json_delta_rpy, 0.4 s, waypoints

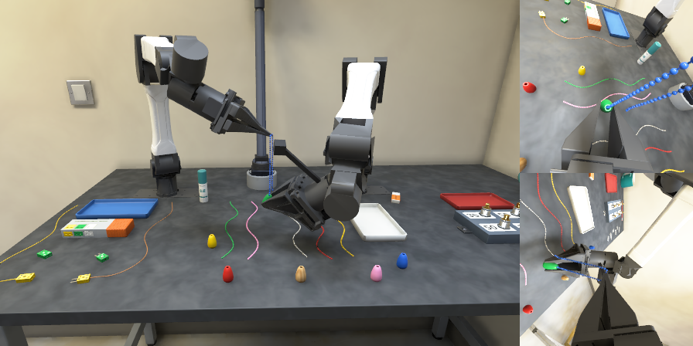R 347 2 250, 19 87 -46, -8 48 87, 0. L 358 5 104, -38 -69 -61, -92 34 18, 19. Camera 957 -23 378, -94 2 -33, 2 100 -1

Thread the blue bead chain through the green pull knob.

{"right": {"position": {"x": -0.2, "y": -0.2, "z": -20.0}, "rotation": {"roll": -0.1, "pitch": 0.3, "yaw": 0.0}}, "left": {"position": {"x": 0.2, "y": 1.0, "z": 0.1}, "rotation": {"roll": -0.1, "pitch": 0.1, "yaw": 0.0}, "grip": 0.23}}
